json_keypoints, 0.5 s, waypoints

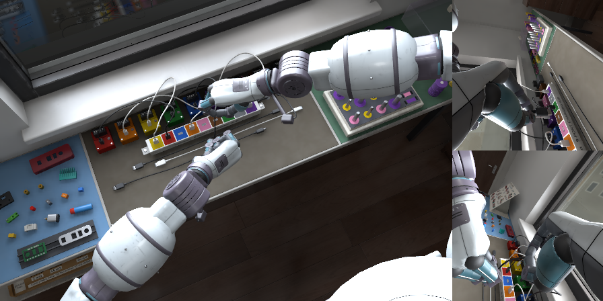R 635 -18 261, 14 33 -93, 39 85 36, 0, tips 24 51 134, 28 67 136, 9 56 79. L 592 -1 181, 74 -7 -67, -3 99 -13, 0, tips 22 -45 154, 25 -66 155, 9 -55 87. Base. Camera 148 151 1299, 34 -14 -93, -39 -92 0
{"right": {"points": [617.9, -58.0, 373.1, 630.8, -26.9, 257.5, 638.7, -10.0, 264.7], "thumb": [24.4, 50.7, 134.1], "index": [27.5, 66.6, 135.8], "middle": [8.9, 55.8, 78.8]}, "left": {"points": [502.9, 6.9, 260.7, 591.7, 8.7, 179.4, 592.2, -11.2, 182.0], "thumb": [21.6, -45.0, 153.6], "index": [25.1, -65.7, 155.4], "middle": [8.8, -54.6, 87.0]}, "base": [0.0, 0.0, 0.000]}

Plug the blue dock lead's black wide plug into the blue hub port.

{"right": {"points": [686.8, -13.0, 327.0, 695.3, 26.2, 213.5, 699.7, 43.9, 221.7], "thumb": [25.2, 62.1, 127.9], "index": [29.5, 56.0, 129.7], "middle": [8.4, 55.5, 79.0]}, "left": {"points": [558.7, 63.9, 232.1, 648.2, 59.1, 151.8, 647.7, 39.3, 154.9], "thumb": [22.3, -51.2, 151.8], "index": [25.9, -60.1, 153.8], "middle": [8.8, -54.5, 84.2]}, "base": [0.1, -0.1, 0.000]}
